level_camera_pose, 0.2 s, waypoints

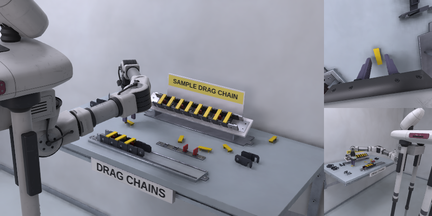R -113 793 1881, 0 100 1, 70 -1 71, 38. Base. Camera 1674, 1 37 93, 100 -4 0
R472698720500600501570499571038 B500500500

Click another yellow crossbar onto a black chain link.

R472701720500600501570499571007
